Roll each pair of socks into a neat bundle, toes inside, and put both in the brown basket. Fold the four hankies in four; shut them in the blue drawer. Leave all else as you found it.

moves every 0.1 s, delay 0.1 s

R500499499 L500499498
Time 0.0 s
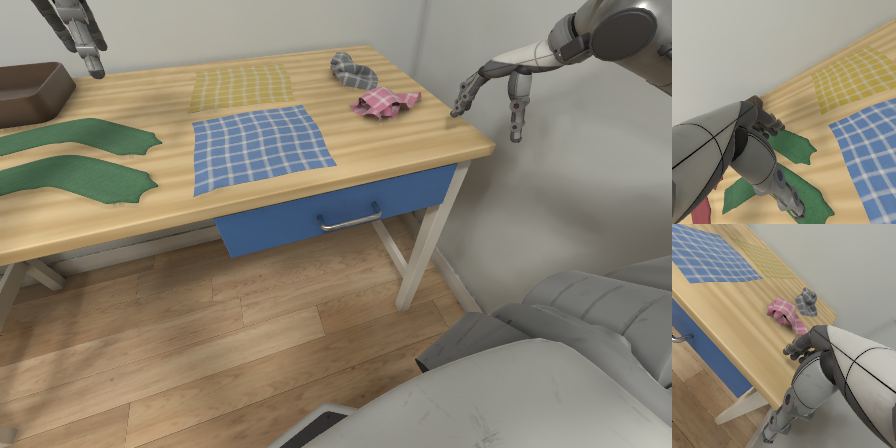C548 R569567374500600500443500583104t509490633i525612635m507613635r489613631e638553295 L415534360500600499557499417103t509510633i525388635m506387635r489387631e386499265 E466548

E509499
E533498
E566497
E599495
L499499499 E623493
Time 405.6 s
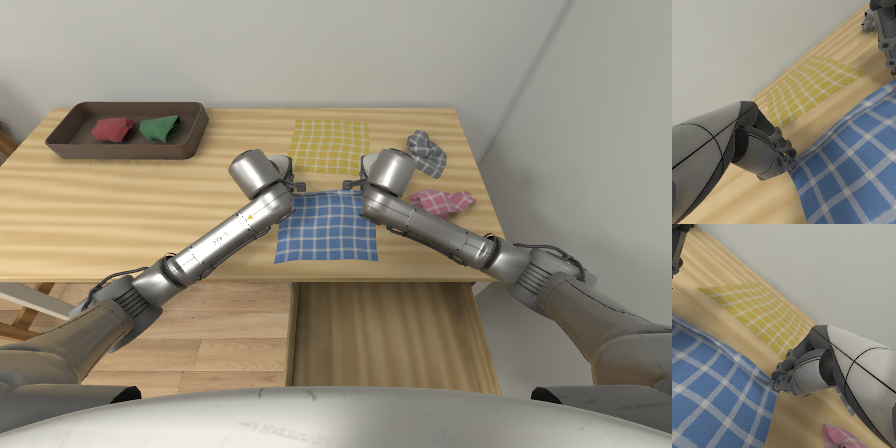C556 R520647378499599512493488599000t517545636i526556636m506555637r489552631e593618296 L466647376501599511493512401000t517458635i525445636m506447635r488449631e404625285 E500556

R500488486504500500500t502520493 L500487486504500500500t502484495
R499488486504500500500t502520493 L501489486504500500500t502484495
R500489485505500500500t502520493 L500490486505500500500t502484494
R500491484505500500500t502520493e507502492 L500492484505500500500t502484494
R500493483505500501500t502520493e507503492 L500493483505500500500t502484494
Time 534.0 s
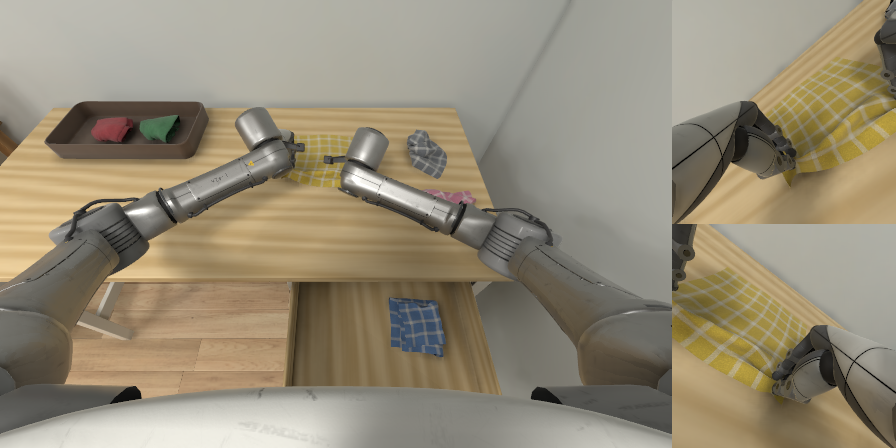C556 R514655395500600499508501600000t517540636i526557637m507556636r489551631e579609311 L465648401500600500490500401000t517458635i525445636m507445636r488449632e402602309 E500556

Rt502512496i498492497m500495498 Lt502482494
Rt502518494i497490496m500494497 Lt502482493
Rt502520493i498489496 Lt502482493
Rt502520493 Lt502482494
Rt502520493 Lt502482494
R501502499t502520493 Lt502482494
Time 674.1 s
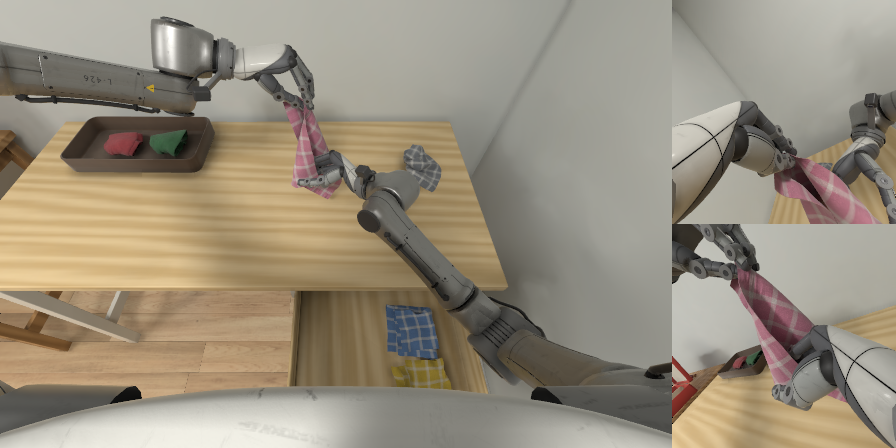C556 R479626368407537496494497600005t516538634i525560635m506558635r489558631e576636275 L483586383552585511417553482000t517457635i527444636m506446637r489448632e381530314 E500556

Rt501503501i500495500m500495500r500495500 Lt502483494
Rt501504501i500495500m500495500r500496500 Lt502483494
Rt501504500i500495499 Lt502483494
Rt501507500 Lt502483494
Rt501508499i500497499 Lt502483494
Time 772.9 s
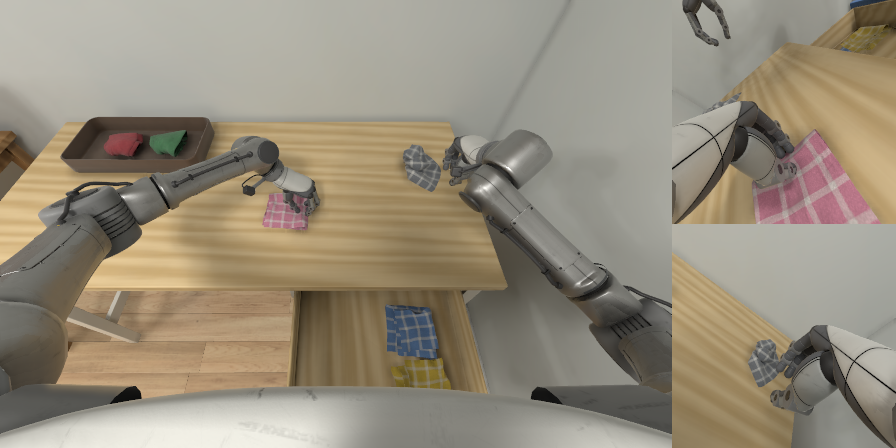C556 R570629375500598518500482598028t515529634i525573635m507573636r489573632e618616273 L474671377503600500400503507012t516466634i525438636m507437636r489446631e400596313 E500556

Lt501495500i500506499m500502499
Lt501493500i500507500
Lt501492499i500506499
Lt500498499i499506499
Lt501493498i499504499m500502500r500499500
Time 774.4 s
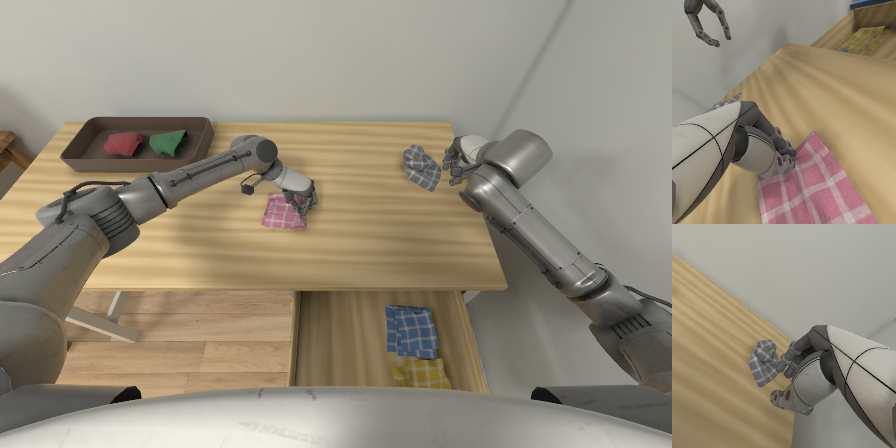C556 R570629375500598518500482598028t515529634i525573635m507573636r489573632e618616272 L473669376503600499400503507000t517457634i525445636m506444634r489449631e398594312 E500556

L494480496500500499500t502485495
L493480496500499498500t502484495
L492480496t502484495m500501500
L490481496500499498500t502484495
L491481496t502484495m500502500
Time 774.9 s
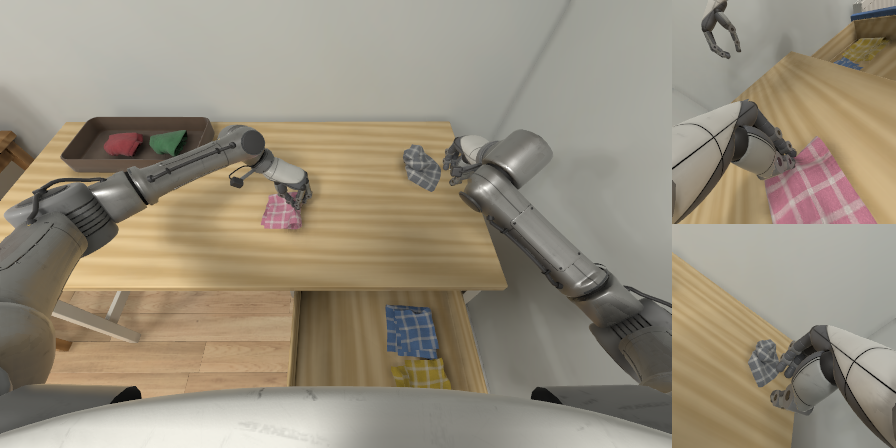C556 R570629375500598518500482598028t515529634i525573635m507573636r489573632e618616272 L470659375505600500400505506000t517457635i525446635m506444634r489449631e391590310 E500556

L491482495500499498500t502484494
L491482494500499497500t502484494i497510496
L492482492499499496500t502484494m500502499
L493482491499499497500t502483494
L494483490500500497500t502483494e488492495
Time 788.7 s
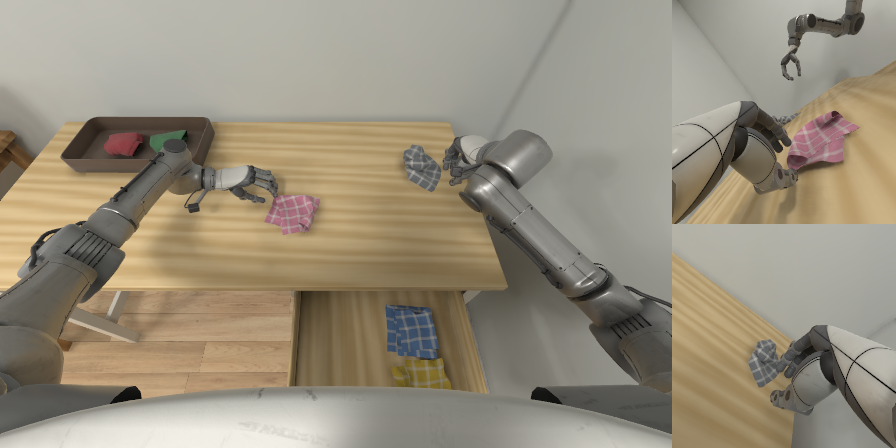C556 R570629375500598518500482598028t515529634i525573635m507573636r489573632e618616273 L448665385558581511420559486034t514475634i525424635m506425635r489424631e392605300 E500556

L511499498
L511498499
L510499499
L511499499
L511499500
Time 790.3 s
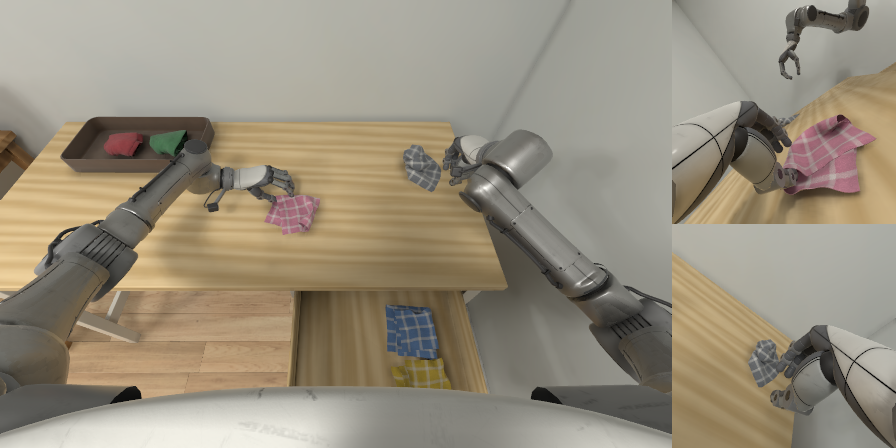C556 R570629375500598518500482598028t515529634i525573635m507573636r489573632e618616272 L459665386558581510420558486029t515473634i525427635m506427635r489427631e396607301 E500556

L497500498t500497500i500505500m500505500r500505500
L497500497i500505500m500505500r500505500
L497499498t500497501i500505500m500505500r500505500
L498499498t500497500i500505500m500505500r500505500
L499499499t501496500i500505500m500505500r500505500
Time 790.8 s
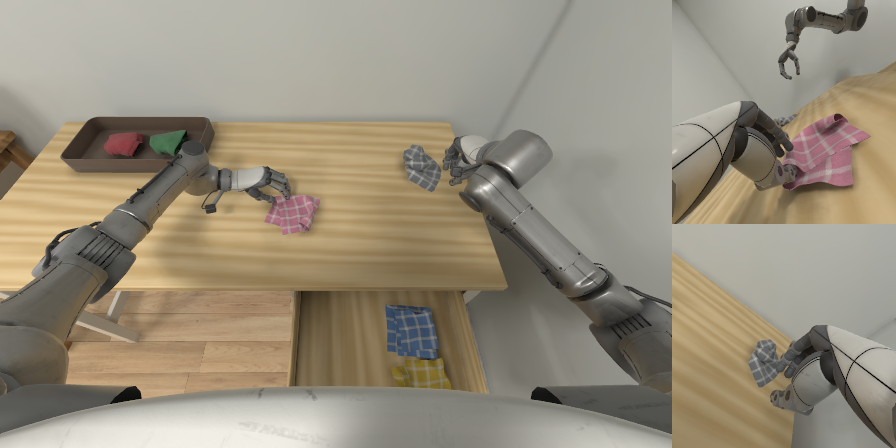C556 R570629375500598518500482598028t515529634i525573635m507573636r489573632e618616273 L458666386558581510420559486017t515468634i525435636m506435635r489435631e396607301 E500556

Lt501495500i500506500m500505500r500505500
Li500506500m500505500r500505500
Lt501496500i500506500m500505500r500506500
Lt501495500i500506500m500505500r500506500
Lt501495500i500506499m500505500r500506500
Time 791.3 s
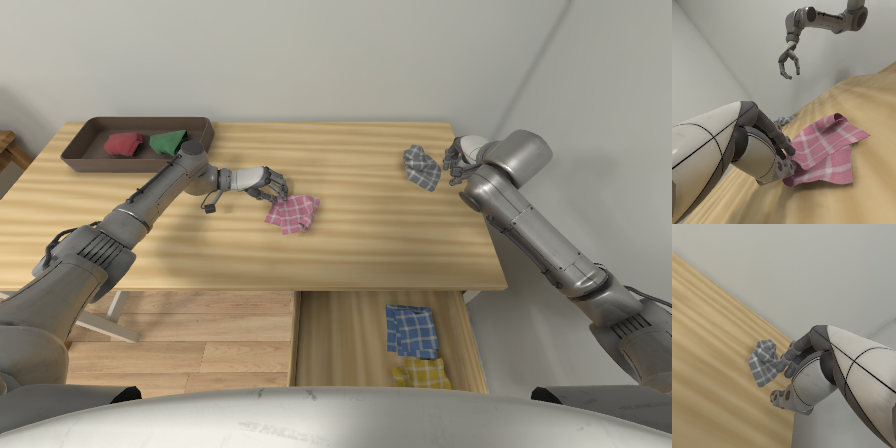C556 R570629375500598518500482598028t515529634i525573635m507573636r489573632e618616273 L457666386558581510420558486003t516462634i525443636m506443635r489443632e396607301 E500556

Lt501495500i500505499m500505500r500505500
Lt501495500m500505500
Lt501493500
Lt501493498i498505498m500503498
Lt502486496i498507497m500505497
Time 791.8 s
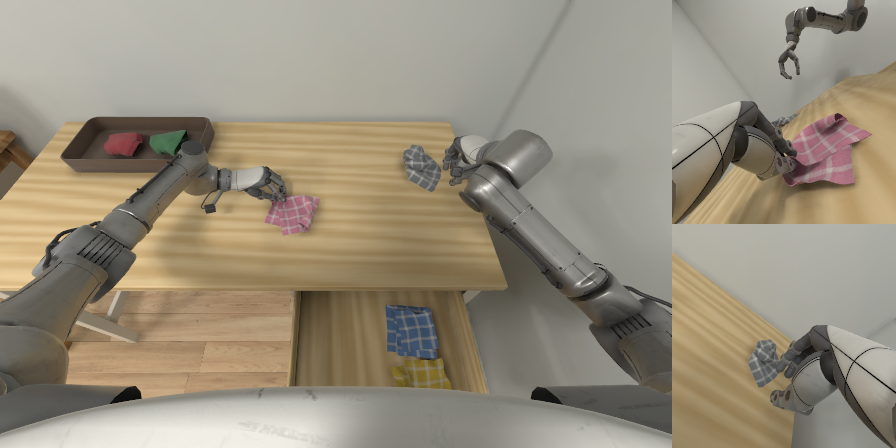C556 R570629375500598518500482598028t515529634i525573635m507573636r489573632e618616273 L458666386558581510420558486000t517460636i526447636m507447637r489449632e396607301 E500556

Lt502481493i497510496m499506496
Lt502479493m499506497
Lt502480493
Lt502480493
Lt502480493
Lt502480493
Lt502480493
Lt502480493e507504501
Lt502480493e512510498
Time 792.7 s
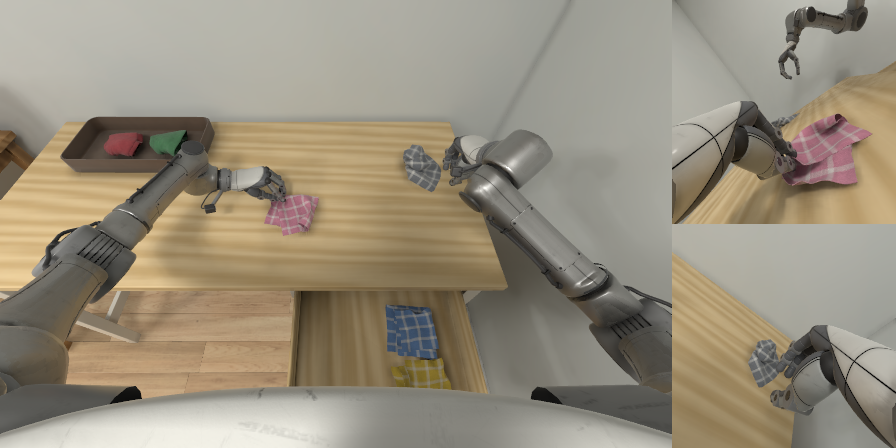C556 R570629375500598518500482598028t515529634i525573635m507573636r489573632e618616273 L458666386558581510420559486000t517460636i526448635m506448636r489449632e396608300 E500556

Lt502480493e515514496
Lt502480493e515513497
L499498500500501500500t502480493
L499497501500502501500t502480493
L499496503500502503500t502480493
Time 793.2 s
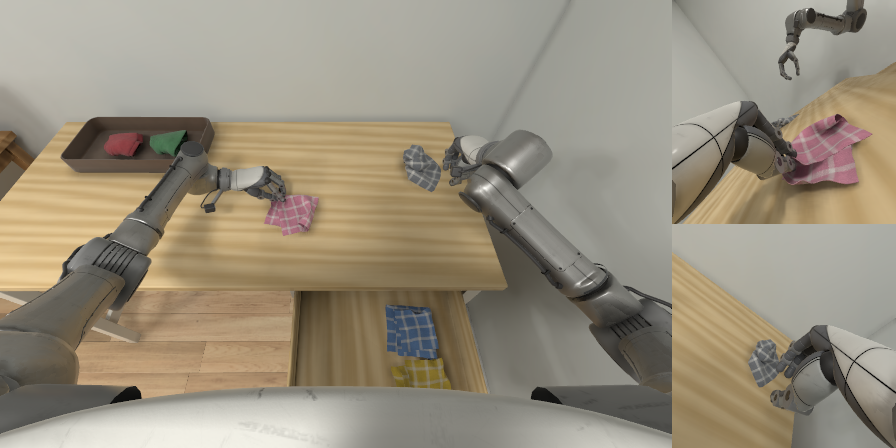C556 R570629375500598518500482598028t515529634i525573635m507573636r489573632e618616273 L457666386558581509420558487000t517460636i526448635m506448636r489449632e401612299 E500556

L499495505500503504500t502480493
L499495506499504504500t502480493
L499496506499505504500t502480493
L499497506500505504500t502480493
L499497506500505504500t502480493
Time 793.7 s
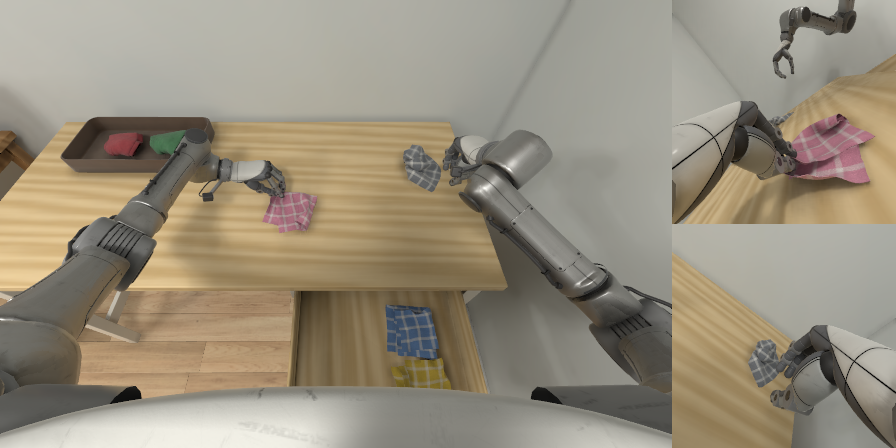C556 R570629375500598518500482598028t515529634i525573635m507573636r489573632e618616272 L456664390552585504415552493000t517460636i526448635m506448636r489449632e405606307 E500556

L499498506500505504500t502480493
L499498506500505504500t502480493
L499499506500505504500t502480493
L499499506500505504500t502480493
L499497505501503504500t502480493e531477523
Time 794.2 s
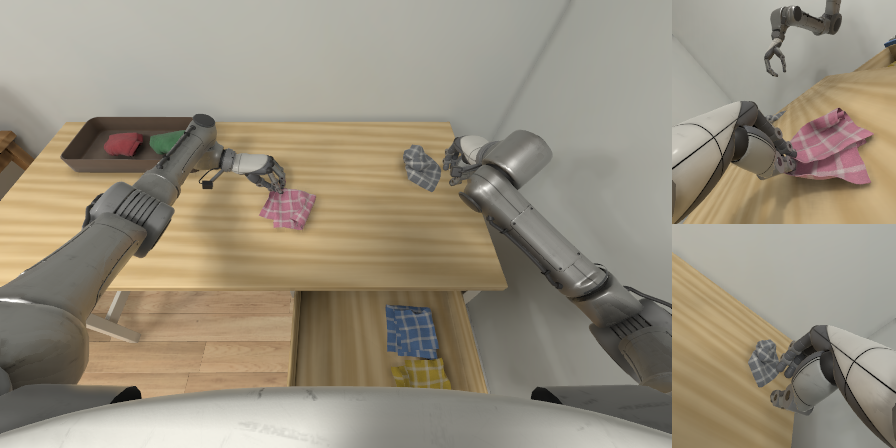C556 R570629375500598518500482598028t515529634i525573635m507573636r489573632e618616272 L455665394547588500412547501000t517460636i526448635m506448636r489449632e417594321 E500556

L501496499500502503500t502480493e521491511
L500498495t502480493e513496505
L501498495t502480493
L500498496500500501500t502480493
Lt502480493
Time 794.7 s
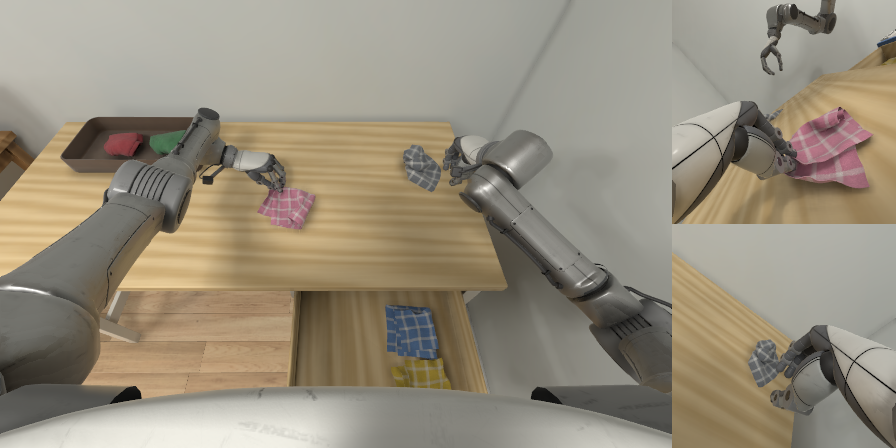C556 R570629374500598518500482598028t515529634i525573635m507573636r489573632e618616272 L455665394544590499410544503000t517460636i526448635m506448636r489449632e423591323 E500556

Lt502480493
Lt502480493
R496499498500499500500 Lt502480493
R490500497499496500500 Lt502480493
R481502496499493499500 Lt502480493
R473504495498490499500 Lt502480493
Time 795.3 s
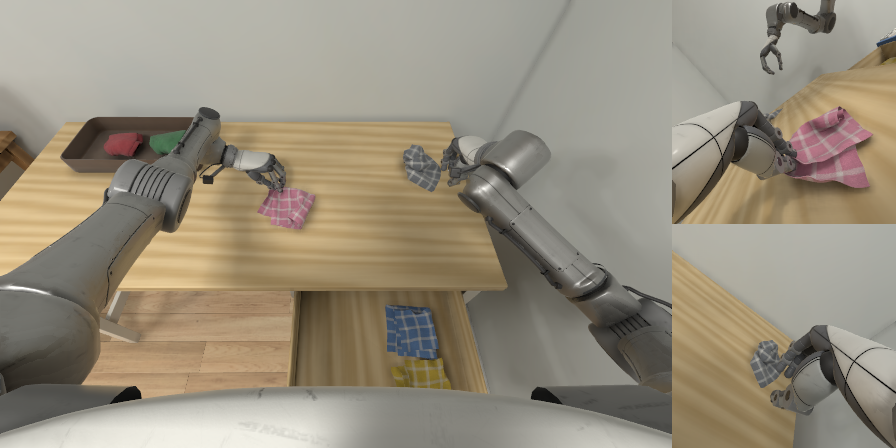C556 R567629374500599517496483598028t515529634i525573635m507573636r489573632e617616273 L455665395544590499410544503000t517460636i526448635m506448636r489449632e423591323 E500556

R469505494498488500500 Lt502480493
R468505494497487500500 Lt502480493
R468505495497487500500 Lt502480493
R468506495498487500500 Lt502480493
R468507495498487500500 Lt502480493
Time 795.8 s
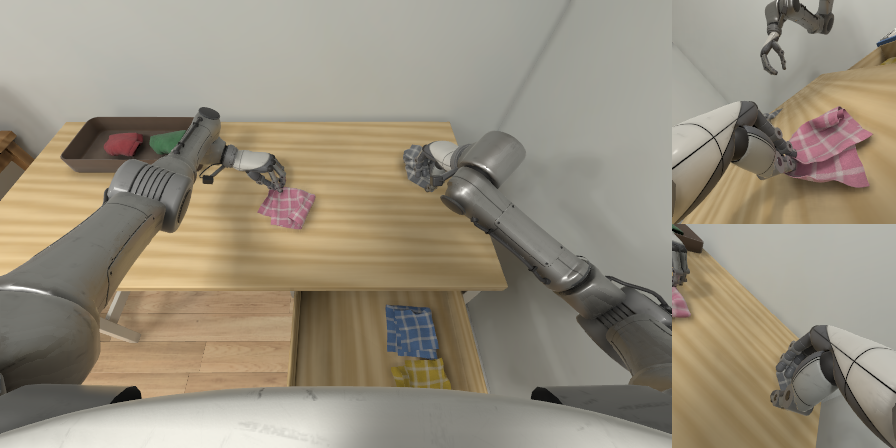C556 R551633371497599512473488596028t515529634i525573635m507573636r489573632e614616279 L455665394544590499410544503000t517460636i526448635m506448636r489449632e423591323 E500556

R468506495498487500500 Lt502480493
R468507495498487500500 Lt502480493
R469506496498487499500 Lt502480493
R469507496497487499500 Lt502480493
R468507496497486499500 Lt502480493
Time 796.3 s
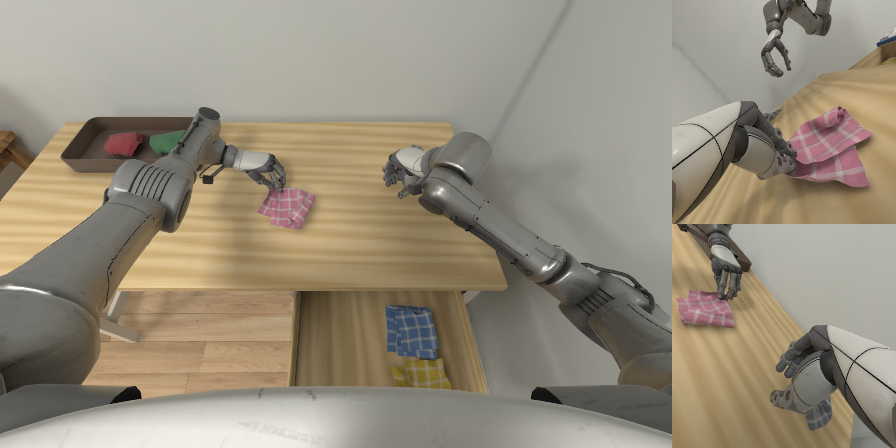C556 R533637369497600507450492586028t515529634i525573635m507573636r489573632e608615287 L455665395544590499410544503000t517460636i526448635m506448636r489449632e423591323 E500556

R468508496498486498500 Lt502480493
R469508497498486498500 Lt502480493
R468508496498486499500 Lt502480493
R469509496498486499500 Lt502480493
R469510497498486498500 Lt502480493
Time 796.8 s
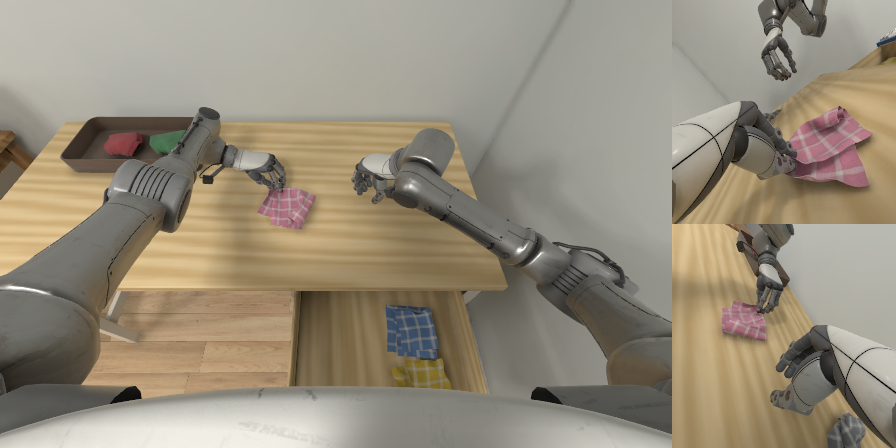C556 R516642367499600502429498570028t515529634i525573635m507573636r489573632e600613296 L455665394544590499410544503000t517460636i526448635m506448636r489449632e423591323 E500556

R469509498498486498500 Lt502480493
R469510497498486499500 Lt502480493
R470511497498486499500 Lt502480493
R469511498499487499500 Lt502480493
R470510498499489499500 Lt502480493
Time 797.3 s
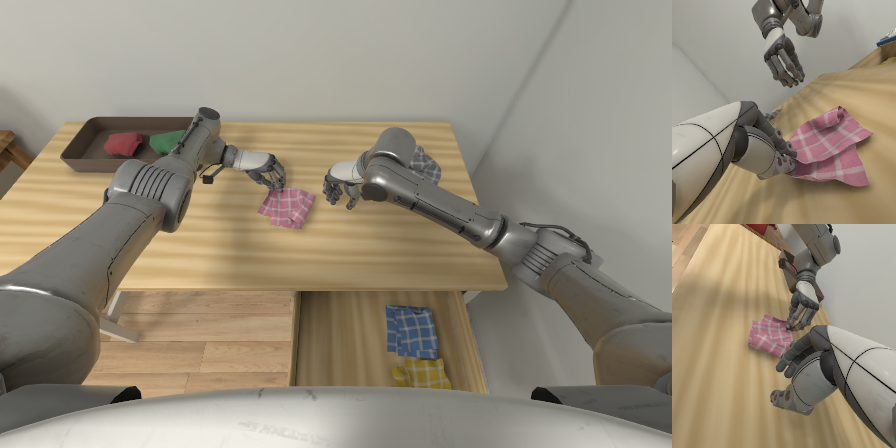C556 R499649366503600498413504549028t515529634i525573635m507573636r489573632e589610305 L455665394544590499410544503000t517460636i526448635m506448636r489449632e423591323 E500556

R470510497500490499500 Lt502480493
R470511498500490499500 Lt502480493
R472515498500490499500 Lt502480493
R476518498500490499500 Lt502480493
R482520498500493499500 Lt502480493
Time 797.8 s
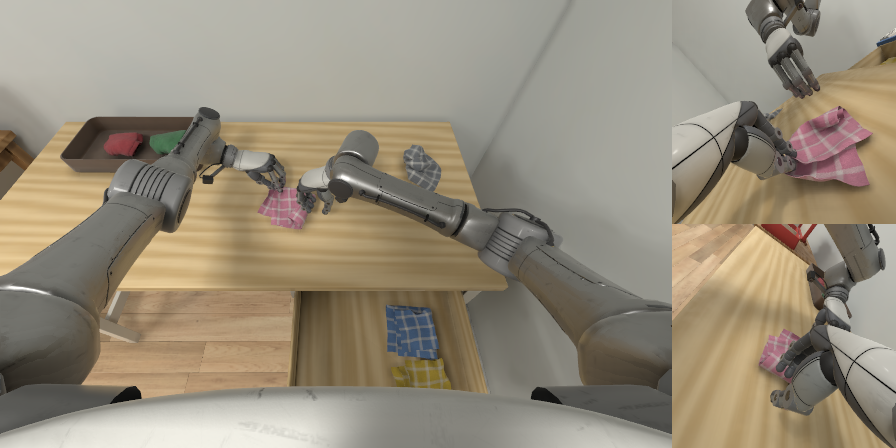C556 R483657366506600498405507530028t515529634i525573635m507573636r489573632e575609311 L455665394544590499410544503000t517460636i526448635m506448636r489449632e423591323 E500556

R490517499500497500500 Lt502480493
R497511499 Lt502480493
R500504498 Lt502480493
Lt502480493
R501499499 Lt502480493
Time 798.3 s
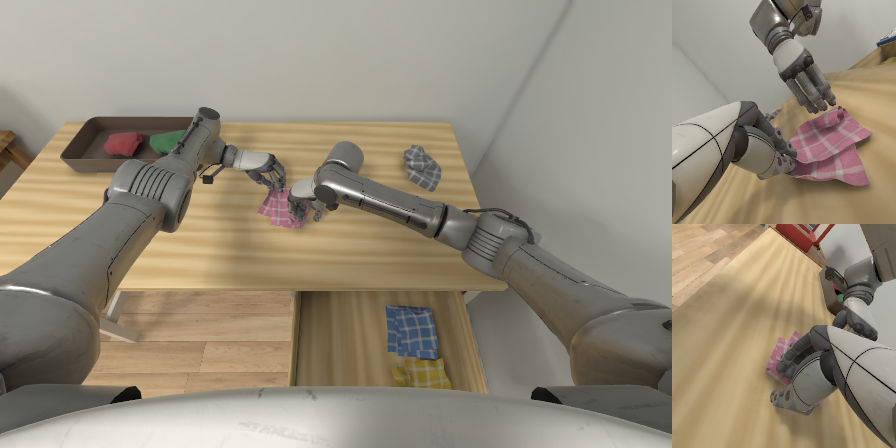C556 R479663365507600498404507526028t515529634i525573635m507573636r489573632e572610311 L455665394544590499410544503000t517460636i526448635m506448636r489449632e423591323 E500556

Lt502480493
Lt502480493
Lt502480493
R502499499 Lt502480493
Lt502480493
Lt502480493
Lt502480493
Lt502480493
Lt502480493
R500500499 Lt502480493
R500503499 Lt502480493
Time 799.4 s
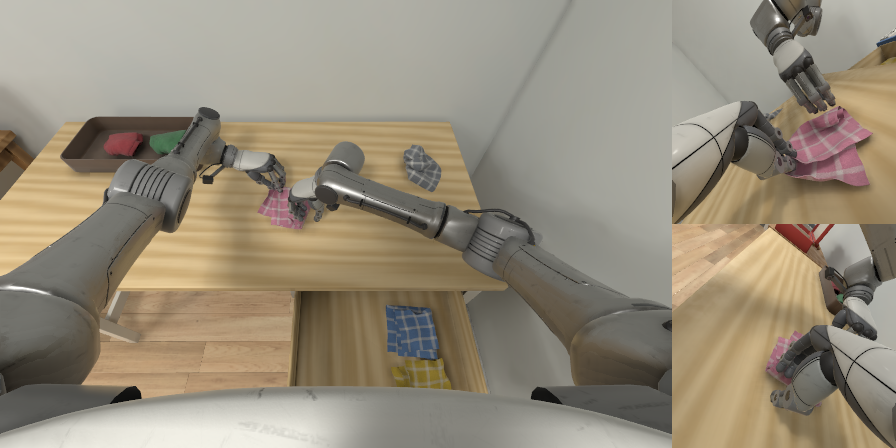C556 R479663366507600498404507526028t515529634i525573635m507573636r489573632e572610311 L455665394544590499410544503000t517460636i526448635m506448636r489449632e423591323 E500556

R500506498 Lt502480493
R499507498 Lt502480493
R499508498 Lt502480493
R500508498 Lt502480493
R500507499 Lt502480493
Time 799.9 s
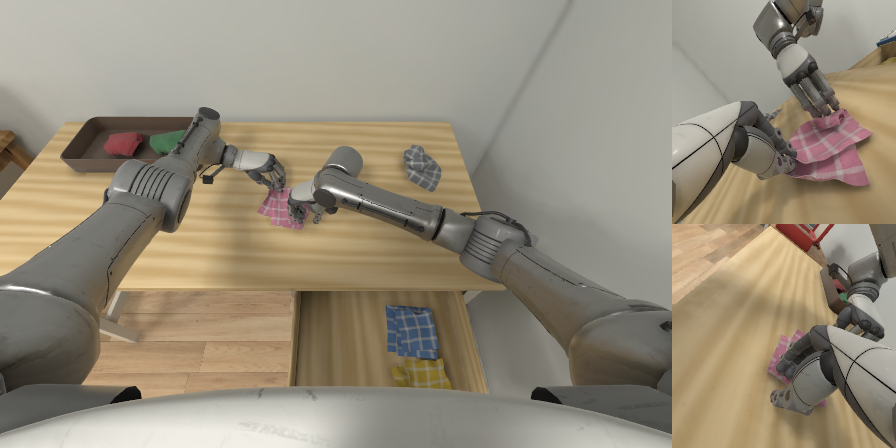C556 R479667365507600498404507526028t515529634i525573635m507573636r489573632e571612310 L455665394544590499410544503000t517460636i526448635m506448636r489449632e423591323 E500556

R500505499 Lt502480493
Lt502480493
Rr500501500 Lt502480493
Lt502480493
Rm500501500 Lt502480493
Lt502480493
Lt502480493
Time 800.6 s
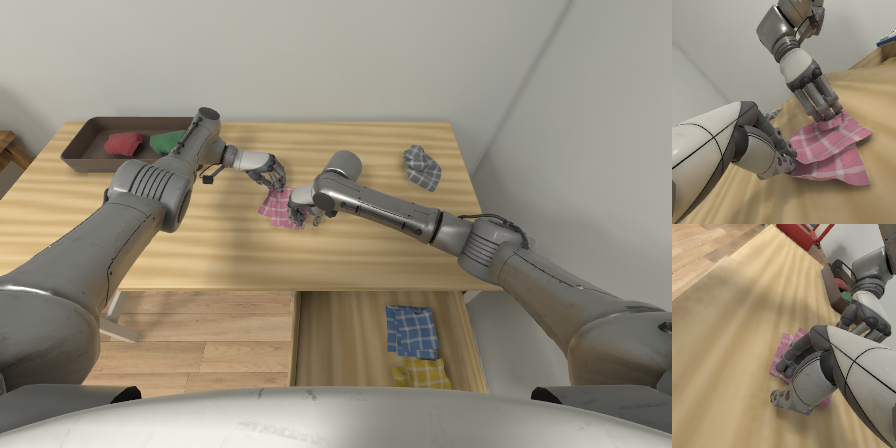C556 R478669365506600498404507526028t515529634i525573635m507573635r489573631e570612309 L456665394544590499410544503000t517460636i526448635m506448636r489449632e423591323 E500556

Rr500502500 Lt502480493
Lt502480493
Lt502480493
Lt502480493
Lt502480493
R501500499r499499500 Lt502480493
Lt502480493
Rm499500500 Lt502480493
Ri499500500r500499500 Lt502480493
Lt502480493
Lt502480493
Rr501499500 Lt502480493
R502500498500499500500m501500500 Lt502480493
R504500498500497500500 Lt502480493
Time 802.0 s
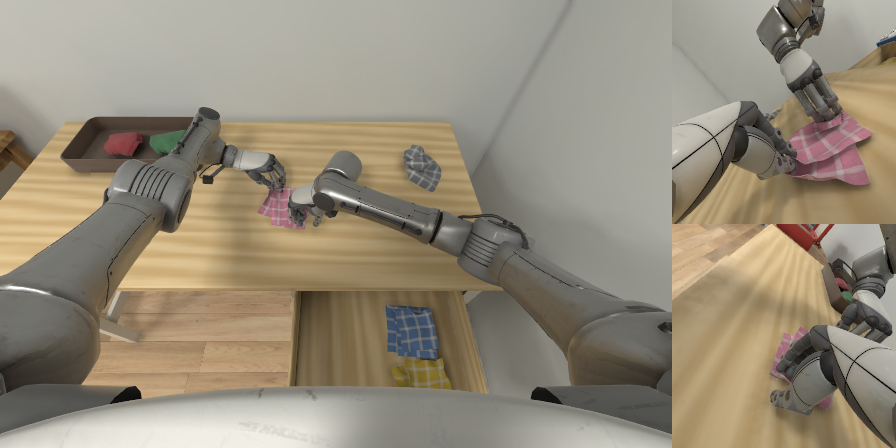C556 R478669365507600498404507526028t515529634i524573635m506573635r489573631e570612309 L455665394544590499410544503000t517460636i526448635m506448636r489449632e423591323 E500556

R505500497500496500500i501500501 Lt502480493
R506500497500496500500 Lt502480493
R507500497500495500500i501500500 Lt502480493
R507500497500495499500 Lt502480493
R507499497500495499500 Lt502480493
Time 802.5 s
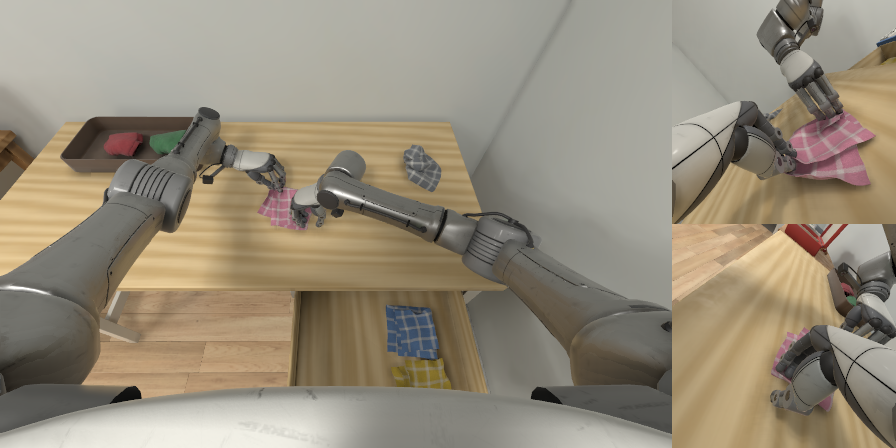C556 R481670365507600499402507518028t515529634i525573636m507573635r489573631e573611310 L455665394544590499410544503000t517460636i526448635m506448636r489449632e423591323 E500556

R507499497500495500500 Lt502480493
R507500497500495500500 Lt502480493
R507499497500495500500 Lt502480493
R506499497500495500500 Lt502480493
R506499497500495500500 Lt502480493
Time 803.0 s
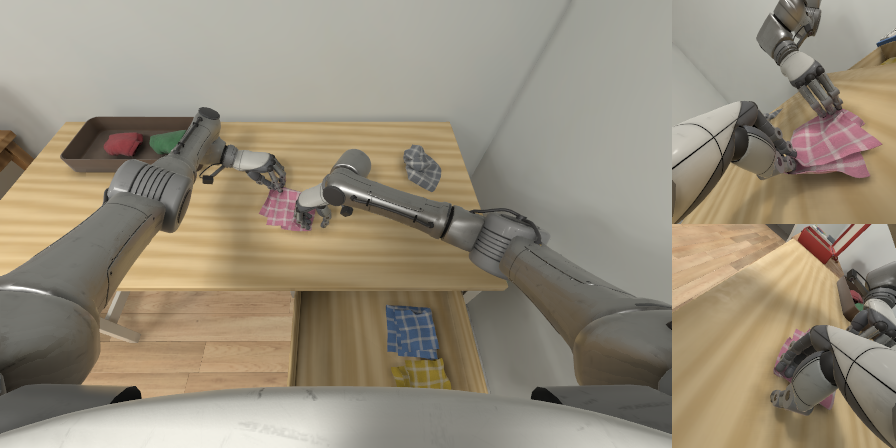C556 R485670363507600500401507509028t515529634i525573636m507573635r489573631e576609311 L455665394544590499410544503000t517460636i526448635m506448636r489449632e423591323 E500556

R507499497500495500500 Lt502480493
R507499498500495500500 Lt502480493
R505499498500496500500 Lt502480493
R504499498500497500500 Lt502480493
Lt502480493
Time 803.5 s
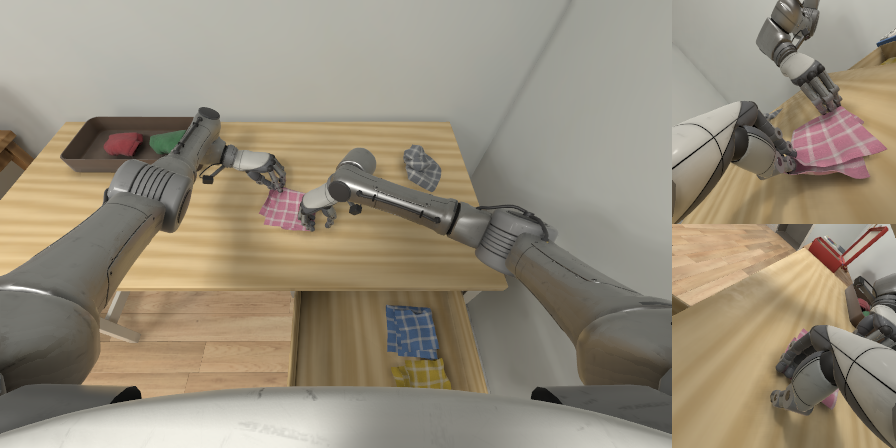C556 R487670363507600500400507500028t515529634i525573636m507573635r489573631e578608311 L455665394544590499410544503000t517460636i526448635m506448636r489449632e423591323 E500556

Lt502480493
Lt502480493
Lt502480493
R501498499 Lt502480493
R501495499 Lt502480493
R501491499500500501500 Lt502480493
R503486498500501502500 Lt502480493
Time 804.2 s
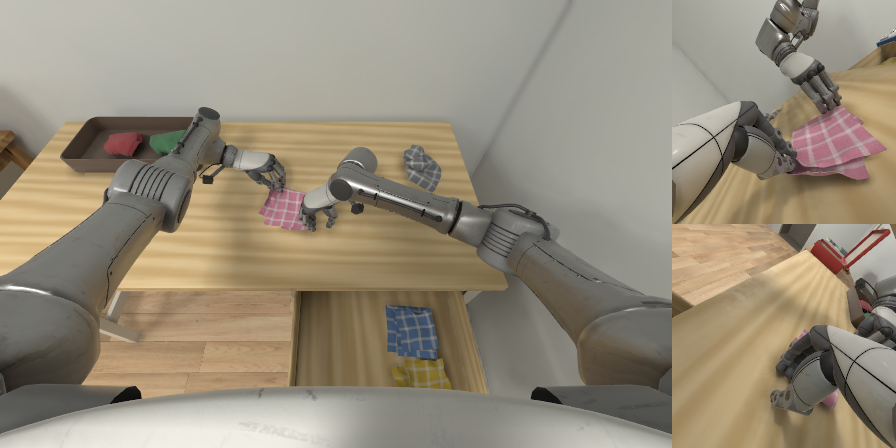C556 R488669362507600500400507499028t515529634i525573636m507573635r489573631e578607312 L455665394544590499410544503000t517460636i526448635m506448636r489449632e423591323 E500556

R506482498500501502500 Lt502480493
R508481499500502503500 Lt502480493
R510482499500502504500 Lt502480493
R513484499500503505500 Lt502480493
R514485499500503505500 Lt502480493
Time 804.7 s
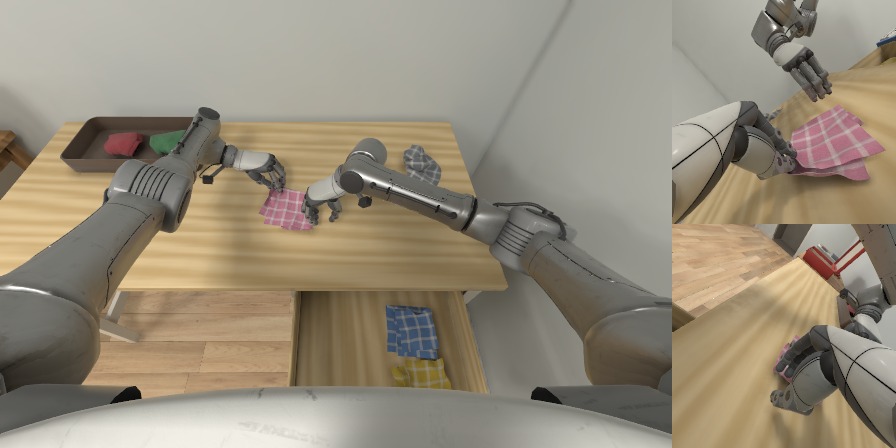C556 R491659362501600501400501502028t515529634i525573636m507573635r489573631e586606310 L455665394544590499410544503000t517460636i526448635m506448636r489449632e423591323 E500556

R515486500500502504500 Lt502480493
R516488500500502503500 Lt502480493
R517489500500502503500 Lt502480493
R518491499500502503500 Lt502480493
R515493499500502503500 Lt502480493
